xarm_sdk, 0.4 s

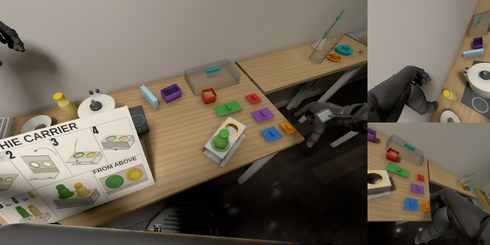R 397 -370 153, 0 0 -100, 100 0 0, 71, tips 16 -12 123, 15 104 124, 6 43 74, -9 41 66, -21 39 59. L 472 530 338, 0 0 -100, -98 19 0, 57, tips 15 -11 124, 21 -82 126, 4 -82 125, -12 -83 122, -28 -84 110. Base. Camera 79 5 605, 57 4 -82, 6 -100 0
right.set_servo_cartesian([397.3, -369.6, 153.2, -180.0, 0.0, 89.7])
right.set_gripper_position(632)
right.move_thumb(15.6, -12.5, 122.6)
right.move_index(15.4, 104.5, 124.2)
right.move_middle(6.3, 43.2, 74.4)
right.move_ring(-9.5, 40.7, 65.7)
right.move_little(-21.5, 39.4, 59.5)
left.set_servo_cartesian([471.6, 530.1, 337.6, -180.0, 0.0, -100.8])
left.set_gripper_position(501)
left.move_thumb(14.8, -10.8, 124.3)
left.move_index(21.4, -82.4, 125.6)
left.move_middle(3.8, -82.3, 125.3)
left.move_ring(-12.3, -82.8, 121.6)
left.move_little(-27.8, -84.4, 109.6)
base.move(0.0, 0.0, 0.0)

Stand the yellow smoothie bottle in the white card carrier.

right.set_servo_cartesian([397.2, -369.7, 153.2, -180.0, 0.0, 89.7])
right.set_gripper_position(633)
right.move_thumb(15.5, -12.9, 122.4)
right.move_index(15.6, 105.7, 123.4)
right.move_middle(6.3, 43.2, 74.5)
right.move_ring(-9.5, 40.7, 65.8)
right.move_little(-21.3, 39.5, 59.0)
left.set_servo_cartesian([493.4, 534.2, 261.6, -180.0, -0.1, -97.9])
left.set_gripper_position(502)
left.move_thumb(14.9, -10.6, 124.2)
left.move_index(21.3, -82.6, 125.6)
left.move_middle(3.9, -82.4, 125.3)
left.move_ring(-12.3, -83.0, 121.6)
left.move_little(-27.1, -84.3, 109.6)
base.move(0.0, -0.2, 0.0)
